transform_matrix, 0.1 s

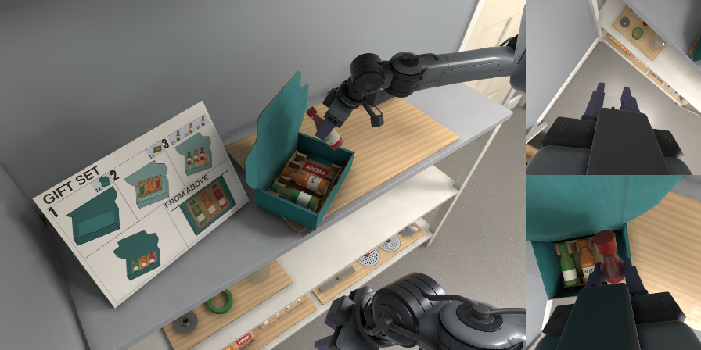R 387 -151 158, 37 0 -93, -1 -100 -1, 37. L 177 360 197, 37 0 -93, 0 -100 0, 32. Base. Camera 163 609 841, 32 -59 -74, -88 -47 -1
right matrix: 0.930 -0.006 0.368 0.387 -0.008 -1.000 0.003 -0.151 0.368 -0.006 -0.930 0.158; gripper: 0.037
left matrix: 0.929 -0.003 0.371 0.177 -0.004 -1.000 0.000 0.360 0.371 -0.001 -0.929 0.197; gripper: 0.032
base: 0.000 0.000 0.000

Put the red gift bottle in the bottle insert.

right matrix: 0.968 -0.015 0.250 0.383 -0.015 -1.000 -0.002 -0.130 0.250 -0.002 -0.968 0.136; gripper: 0.027
left matrix: 0.929 -0.004 0.371 0.177 -0.004 -1.000 -0.001 0.360 0.371 -0.001 -0.929 0.196
